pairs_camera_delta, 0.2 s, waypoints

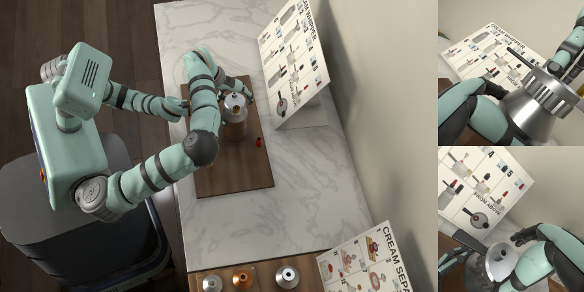R 46 -148 1506, 3 49 87, 99 9 -9, 81, tips 9 -7 104, 19 89 104, 4 90 106. L 48 -112 1583, 85 49 -19, -53 75 -40, 81, tips 12 12 102, 18 -81 107, 4 -84 107. Base. Camera 1469, -3 -48 -88

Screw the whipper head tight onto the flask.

R: position x=-1 y=-14 z=-26 thumb thumb_x=+2 thumb_y=-3 thumb_z=+0 index index_x=-1 index_y=+1 index_z=+0 middle middle_x=+0 middle_y=+1 middle_z=+0 | L: position x=-12 y=-6 z=+2 rotation rx=+0.1 ry=+0.0 rz=+0.0 grip=-1 thumb thumb_x=-1 thumb_y=-1 thumb_z=+0 index index_x=+0 index_y=-3 index_z=-1 middle middle_x=+0 middle_y=+0 middle_z=+0 | base forward=+0 left=+0 turn_left=+0.0
